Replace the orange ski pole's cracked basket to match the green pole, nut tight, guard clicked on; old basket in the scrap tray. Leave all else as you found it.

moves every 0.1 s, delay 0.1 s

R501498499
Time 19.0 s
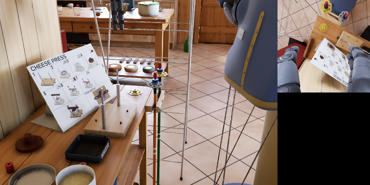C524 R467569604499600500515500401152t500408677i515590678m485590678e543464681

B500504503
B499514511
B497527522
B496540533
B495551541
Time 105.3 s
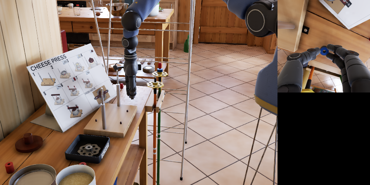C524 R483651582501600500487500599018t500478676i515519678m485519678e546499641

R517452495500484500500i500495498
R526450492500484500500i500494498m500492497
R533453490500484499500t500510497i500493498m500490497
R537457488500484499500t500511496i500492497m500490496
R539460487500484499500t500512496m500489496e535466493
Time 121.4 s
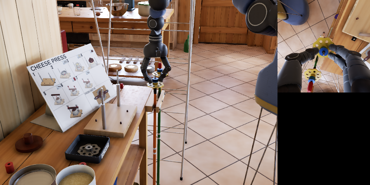C524 R512629574500600501401500484029t500473677i515525678m485525678e569486646

R501499500500450500500
R501498500500450500500e501496498
R502498500500450500500
R502499499500449500500
R501499499500449500500
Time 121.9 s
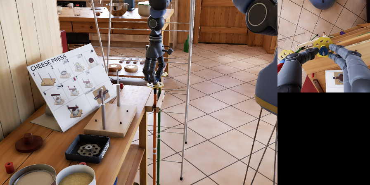C524 R512629574499600500451500413030t500473677i515525678m485525678e569484645

R501499499500450500500e500496498
R501498500500450499500
R502498500500450499500
R501498499499451500500
R501499499499450500500
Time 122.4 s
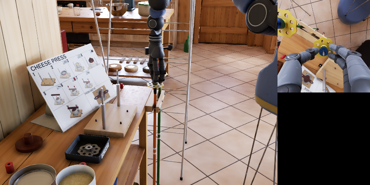C524 R512629574500600500539500408030t500473677i515525678m485525678e569482644

R501499500500450500500e500495498
R501498499500450500500
R501498499500450500500
R501499499499451500500
R501499500499450500500
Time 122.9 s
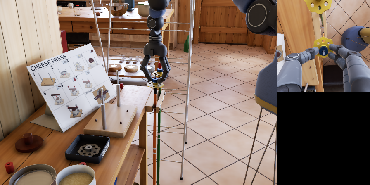C524 R512629574501600500596499473030t500473677i515525678m485525678e568480643

R501498500500450501500e500495497
R501498500500450501500
R501498499500450500500
R502499499499450500500
R501499499499450500500e499497497
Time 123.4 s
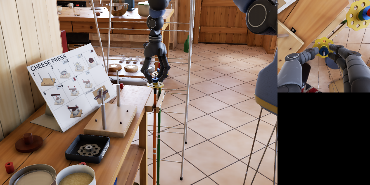C524 R512629574501600500581500558030t500473677i515525678m485525678e568478641

R501498500500450500500
R501498499500451500500
R502498499500451500500
R502499499500450500500t500505500i500494500m500495500
R501499499499449500500e499496497
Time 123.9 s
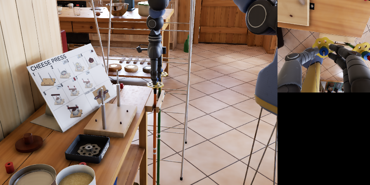C524 R512629574501600500505499600029t500473677i515525678m485525678e567476639

R501498499499450500500t500502500
R501498500500450500500t500499500i500494500m500495500
R501498500500450500500i500494500m500495500
R501499500500462500500i500494500m500495500
Rt500506498i500497498m500498499
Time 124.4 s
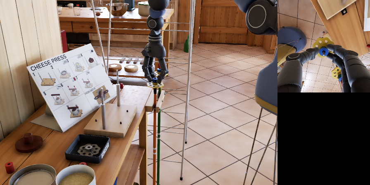C524 R512629574500600501426500567021t500474677i515518679m485519678e567474637

R502499499500496500500t500514495i500493496m500494497
Rt500521492i500488494m500489495
R501498499500512500500t500515495i500490496m500491497
R501498499500532500500e501502502
R501498500500545501500
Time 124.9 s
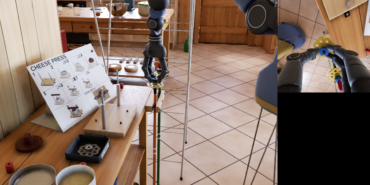C524 R512630574501600501428500570017t500478676i515517678m485518677e566474637

R501498500500550501500t500515495i500488496m500490497
R501498500500551500500t500517493i500487495m500489495
R501498500500550500500t500518493i500485495m500487495
R501498500501550500500e499504503
R501498500501549500500
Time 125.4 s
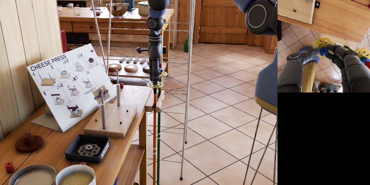C524 R512630574501600500509500600016t500478676i515516678m485517677e568476639

R501498499501550500500i500486494
R501498500500550500500
R502498500500550500500e502505504
R502498500501550500500
R502498499501550500500
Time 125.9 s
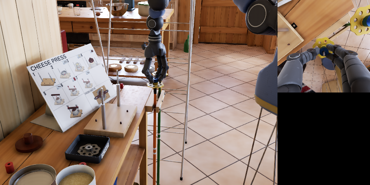C524 R512630574501600499584500555016t500478676i515516678m485517677e568478641

R502498499501550500500
R502498499500550501500
R502498499500550501500e503503503
R502498499500550500500
R502498499501550499500
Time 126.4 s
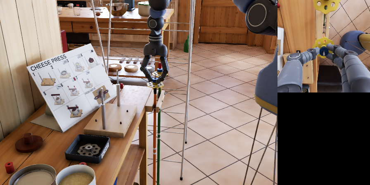C524 R512630574499600499595500469016t500478676i515516678m485517677e569480643

R502498499500550500500
R502498499500550500500
R502498499500551500500e500504503
R501498499501550500500
R501498498501550500500
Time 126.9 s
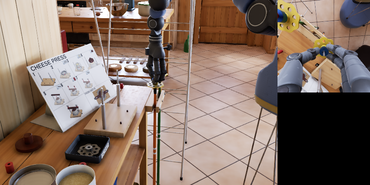C524 R512630574499600499534500406016t500478676i515516678m485517677e569482644

R501498498500550500500
R501498499500549500500
R501498499500550500500e501504502
R501498499500550500500
R501498499500551500500
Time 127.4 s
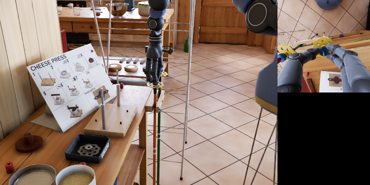C524 R512630574500600500447500415016t500478676i515516678m485516677e569484645

R501498499501550500500
R501498499501550500500
R501498499501550501500e500503502
R501498499500550501500
R501498499500541500500
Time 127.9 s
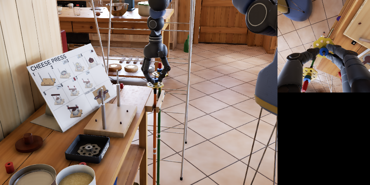C524 R512630574500600501401500488016t500478676i515516678m485517677e568486646

R501498499500522500500
hold
Rt500514494i500490496m500492497
R501498499500500500500t500513495i500491496m500493497
hold
Rt500507498i500494498m500496499
Rt500501500i500499500m500499500
Rt500499500i500501500m500501500
Rt500498500i500502500m500502500
Rt500497500i500504500m500504500
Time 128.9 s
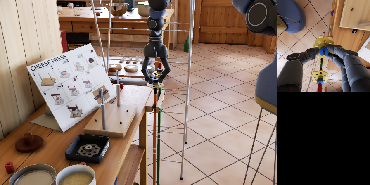C524 R512630574500600501401500517019t500476677i515517678m485518678e568487647

Rt500496500i500504500m500504500
Rm500504500
Rt500500499i500505500m500503500
Rt500501500m500503500
Rt500501500
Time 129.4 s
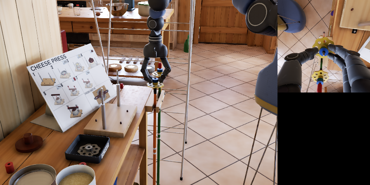C524 R512630574500600501401500517028t500472677i515522678m485523678e568487647

R501498500500491500500
R501498500500472500500
R501498499500457500500e500496498
R501499499500451500500m500501500
R501499499500450500500
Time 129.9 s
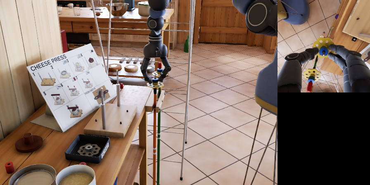C524 R512630574500600501402500482030t500473677i515525678m485525678e568486646

R502499499499450500500
R502498500499450500500e503496499
R502498500500450500500
R501499499500450500500
R501499499500450500500
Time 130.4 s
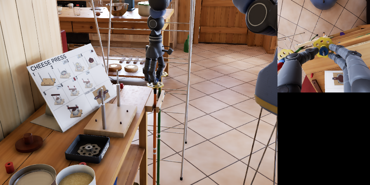C524 R512630574499600500453500412030t500473677i515525678m485526678e569484645

R501498500500450500500e501496498
R501498500500450500500
R501498499500451500500
R501499499499450500500
R501499499499450500500e500496498
